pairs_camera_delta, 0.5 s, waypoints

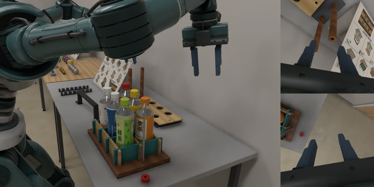R 182 -62 639, 15 93 35, 92 0 -39, 46. L -55 -184 1324, 18 76 63, -86 -19 47, 46. Base. Camera 1262, 2 -94 -33

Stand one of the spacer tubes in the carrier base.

R: position x=+0 y=+0 z=+0 | L: position x=+0 y=+14 z=+28 rotation rx=+2.3 ry=+1.9 rz=-0.8 | base forward=+0 left=+0 turn_left=+0.0
